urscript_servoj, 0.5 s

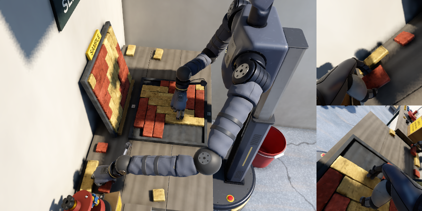R joints 16 14 -58 114 28 -88 -20, 296 32 54, -1 -26 -97, 9 96 -26, 58, tips 15 10 125, 24 83 126, 6 84 126, -10 41 60, -22 40 54. L joints 38 56 -54 67 67 -35 3, 593 458 38, -2 0 -100, -100 7 2, 44, tips 15 -18 124, 23 -76 126, 6 -76 125, -10 -40 62, -21 -40 56. Torso joints 823. Base. Camera 327 996 1176, 6 -66 -75, -99 -12 2
servoj([0.2732, 0.2377, -1.0169, 1.9873, 0.4973, -1.5444, -0.3420]) # right
rq_move(100) # right
set_thumb([0.015, 0.010, 0.125]) # right
set_index([0.024, 0.083, 0.126]) # right
set_middle([0.006, 0.084, 0.126]) # right
set_ring([-0.010, 0.041, 0.060]) # right
set_little([-0.022, 0.040, 0.054]) # right
servoj([0.6636, 0.9718, -0.9433, 1.1634, 1.1685, -0.6105, 0.0463]) # left
rq_move(139) # left
set_thumb([0.015, -0.018, 0.124]) # left
set_index([0.023, -0.076, 0.126]) # left
set_middle([0.006, -0.076, 0.125]) # left
set_ring([-0.010, -0.040, 0.062]) # left
set_little([-0.021, -0.040, 0.056]) # left
set_torso([0.823])
set_base([0.000, 0.000, 0.0000])

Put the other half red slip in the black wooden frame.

servoj([0.2177, 0.4909, -0.7086, 2.0165, 0.6202, -1.3964, -0.3098]) # right
rq_move(104) # right
set_thumb([0.015, 0.011, 0.125]) # right
set_middle([0.006, 0.083, 0.126]) # right
set_ring([-0.010, 0.040, 0.066]) # right
set_little([-0.021, 0.039, 0.059]) # right
servoj([0.4783, 1.0963, -0.8911, 1.5883, 0.7494, -0.6309, 0.5747]) # left
rq_move(178) # left
set_thumb([0.019, -0.058, 0.110]) # left
set_index([0.022, -0.054, 0.120]) # left
set_middle([0.005, -0.055, 0.118]) # left
set_ring([-0.010, -0.041, 0.058]) # left
set_little([-0.021, -0.040, 0.053]) # left
set_base([0.000, 0.000, 0.0001])
